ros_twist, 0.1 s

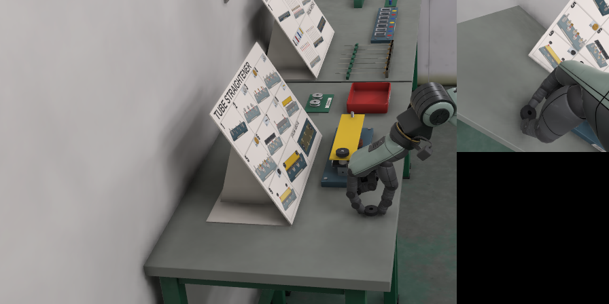R 415 222 870, 0 0 -100, 98 18 0, 12, tips 19 34 148, 21 76 150, 8 55 75, -13 52 67. Base. Camera 36 1573 1749, 41 -79 -46, -91 -41 -11

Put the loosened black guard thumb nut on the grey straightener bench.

twist: {linear: {x: 0.000, y: 0.000, z: 0.000}, angular: {x: 0.00, y: 0.00, z: 0.00}}
gripper: {position: 0.013}
thumb: {thumb_x: 0.000, thumb_y: -0.010, thumb_z: 0.000}
index: {index_x: 0.000, index_y: 0.011, index_z: 0.000}
middle: {middle_x: 0.000, middle_y: 0.000, middle_z: 0.000}
ring: {ring_x: 0.000, ring_y: 0.000, ring_z: 0.000}
cmd_vel: {linear: {x: 0.000, y: 0.000}, angular: {z: 0.00}}
